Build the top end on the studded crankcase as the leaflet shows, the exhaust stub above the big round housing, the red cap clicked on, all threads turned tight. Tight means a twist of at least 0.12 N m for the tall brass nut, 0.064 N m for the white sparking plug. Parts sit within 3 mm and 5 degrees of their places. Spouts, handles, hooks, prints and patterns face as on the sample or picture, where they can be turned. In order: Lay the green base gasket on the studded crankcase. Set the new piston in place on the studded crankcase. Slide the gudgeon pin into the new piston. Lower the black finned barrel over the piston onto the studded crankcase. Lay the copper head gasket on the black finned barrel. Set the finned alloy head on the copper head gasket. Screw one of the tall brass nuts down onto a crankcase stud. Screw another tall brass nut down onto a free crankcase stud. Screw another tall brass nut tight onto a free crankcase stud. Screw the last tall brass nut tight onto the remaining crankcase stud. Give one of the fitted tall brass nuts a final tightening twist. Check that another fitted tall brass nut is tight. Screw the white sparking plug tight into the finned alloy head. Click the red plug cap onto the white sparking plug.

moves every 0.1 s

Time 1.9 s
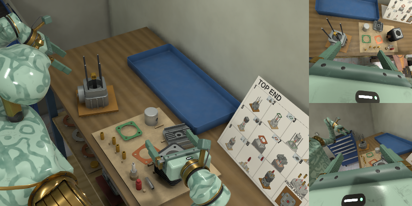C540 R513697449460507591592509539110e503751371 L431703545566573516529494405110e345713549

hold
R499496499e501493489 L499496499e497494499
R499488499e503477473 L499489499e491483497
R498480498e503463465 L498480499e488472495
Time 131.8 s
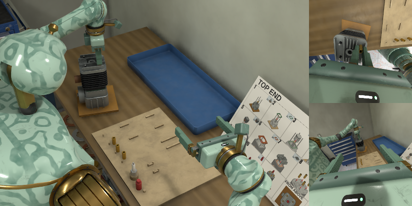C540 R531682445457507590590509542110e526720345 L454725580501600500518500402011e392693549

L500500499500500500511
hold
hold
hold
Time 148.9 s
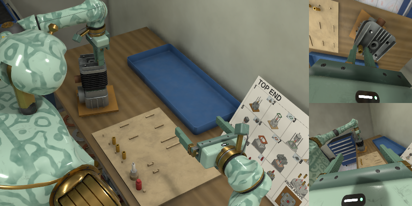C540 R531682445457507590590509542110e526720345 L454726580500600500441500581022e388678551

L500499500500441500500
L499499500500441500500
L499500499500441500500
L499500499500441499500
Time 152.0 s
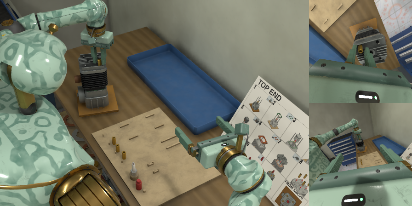C540 R531682445457507590590509542110e526720345 L454725580500600500405500531024e388675551

L506479477500499500500
L510495461
L512510454500499500500
L512519453
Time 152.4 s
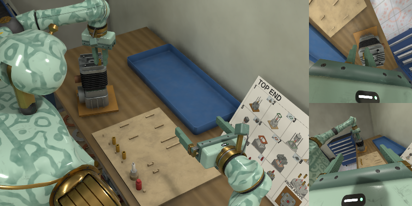C540 R531682445457507590590509542110e526720345 L458720566500600500405500530024e388673550

L511525455
L510529458499499500504
L510532460
L510535461499499499500
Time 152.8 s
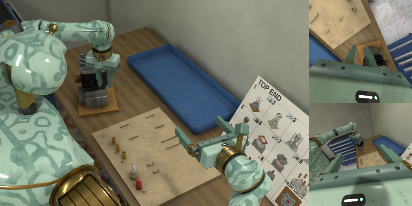C540 R531682445457507590590509542110e526720345 L462732548499600500404499529028e390677551

L509536463
L508537465500499500500
L508539467500499500500
L508540468
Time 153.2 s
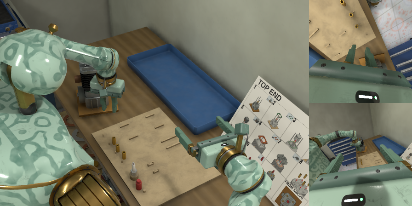C540 R531682445457507590590509542110e526720345 L465748532500600500404500528028e396684551

L508541469499499499500
L507538472
L504524483
hold
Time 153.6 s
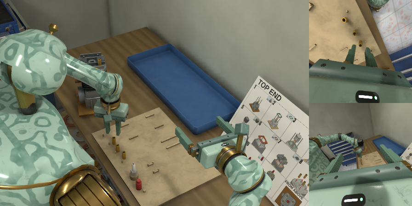C540 R531682445457507590590509542110e526720345 L468763521500600499404500527028e403693549

hold
hold
hold
hold
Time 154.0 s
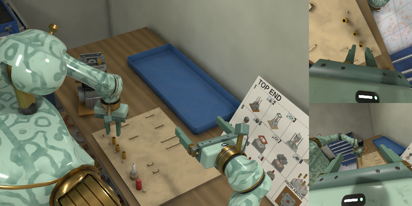C540 R531682445457507590590509542110e526720345 L468763521500600498404501527028e402693549

L499509500501493500500
L499518500501487500500
L499520500500490500500
L500517500
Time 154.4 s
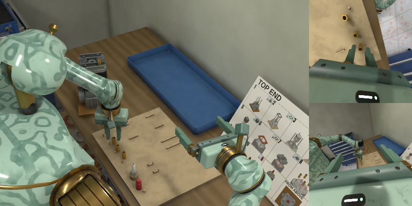C540 R531682445457507590590509542110e526720344 L468770522500600499401500514028e403696548

L500510500500499500500
hold
hold
L499499499500500500472
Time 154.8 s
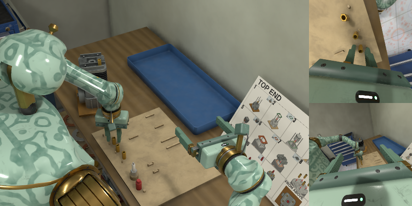C540 R531682445457507590590509542110e526720345 L468772521500600499401500514025e403697548

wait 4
L500500500
hold
hold
L500488501500498500500
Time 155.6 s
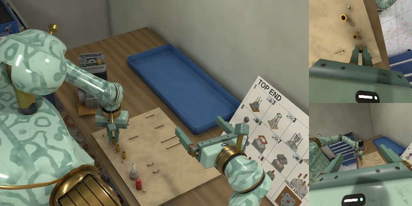C540 R531682445457507590590509542110e526720345 L468772521500600499401500514012e403697548

L498476504500495500500
L494466513500491500500
L489460523500489500500
L487458528500487500500
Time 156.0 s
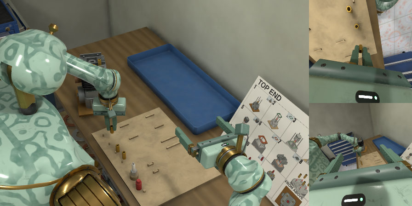C540 R531682445457507590590509542110e526720345 L466759527501600499400501502012e398689550

L485459530500485500500
L485459532500484500500
L485460532500483501500
L485461533500483501500
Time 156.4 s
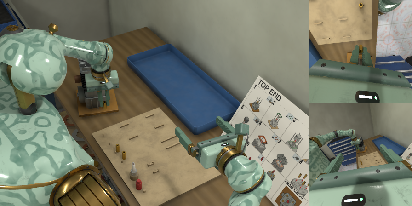C540 R531682445457507590590509542110e526720345 L460742540501600499402500479012e388680550

L485463534500484500500
L484465535500484500500
L483465537500483500500
L482468538500483501500
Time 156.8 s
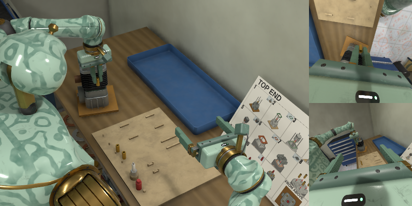C540 R531682445457507590590509542110e526720345 L453726556501600499410500456011e381674549

L482470539500483501500
L481475541501484500500
L480479544501484500500
L479487546501483500500
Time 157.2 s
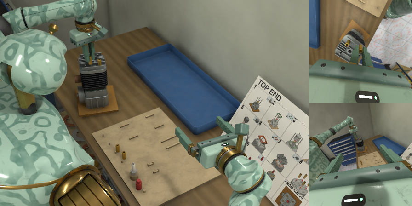C540 R531682445457507590590509542110e526720345 L446715574501600499424500435011e378670549

L479496545501484500500
L482509539501486501500
L486517531501489501500
L492514518501494500500
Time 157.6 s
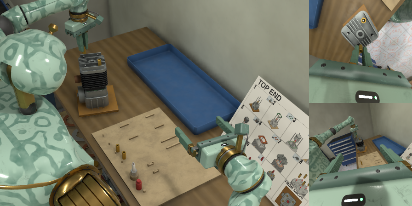C540 R531682445457507590590509542110e526720344 L438717591500600499439499421011e380671549

hold
hold
hold
hold
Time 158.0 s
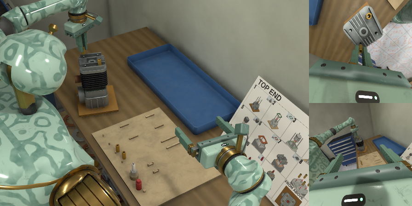C540 R531682445457507590590509542110e526720345 L438719592501600500440500420011e380672549

hold
L500501500500499500500
L500503499
L500505499500499501500
L499506500
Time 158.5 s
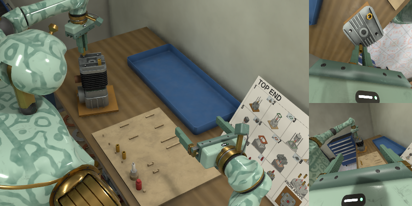C540 R531682445457507590590509542110e526720345 L438720592501600500441500419011e380672549

L499505500
L499505500
L500505500
L500505500
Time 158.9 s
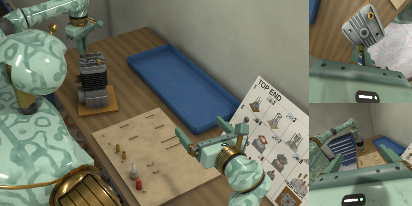C540 R531682445457507590590509542110e526720345 L438723592500600500442500419011e380673549

L500505499
L500505499
L500505500
L500505500
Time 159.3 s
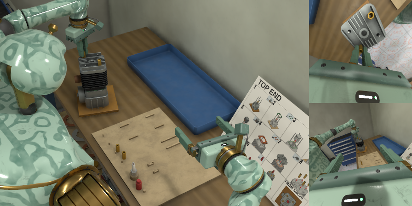C540 R531682445457507590590508542110e526720345 L438724592500600500442500419011e380673549

L500500500
hold
hold
hold
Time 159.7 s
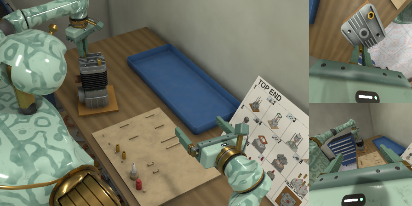C540 R531682445457507590590509542110e526720345 L438724592500600500441500419011e380673549

hold
hold
L500500500500524500500
L501500500500549499500
L501500500500559499500
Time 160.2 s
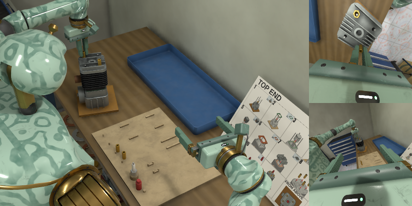C540 R531682445457507590590509542110e526720345 L438724592500600500412500453011e380674549

L501500500500559500500
L501500500500559500500
L501500500500559499500
L501500500500560500500
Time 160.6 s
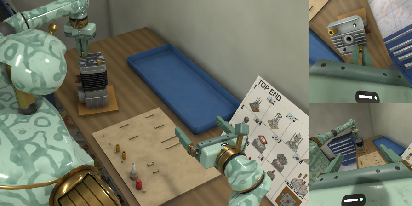C540 R531682445457507590590509542110e526720345 L438724592500600500407500537011e380677549

L501500500500560500500
L501500499500559500500
L501500499500559500500
L500500499500560500500
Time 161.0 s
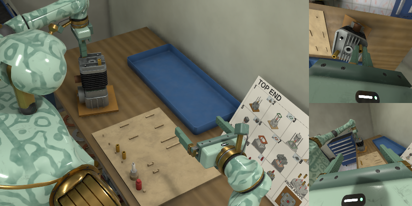C540 R531682445457507590590509542110e526720345 L438724592501600500469500595011e380679549

L500500499500559500500
L500500499500559500500e500502500
L500500499500560500500
L500500499500560500500
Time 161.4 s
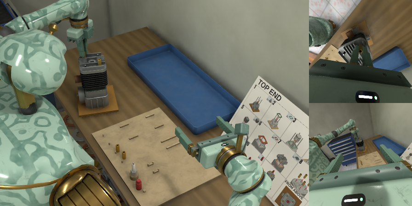C540 R531682445457507590590509542110e526720344 L438724592501600500544500590011e380681549

L500500499500559500500
L500500499500559500500
L500500499500559500500
L500500499500560500500
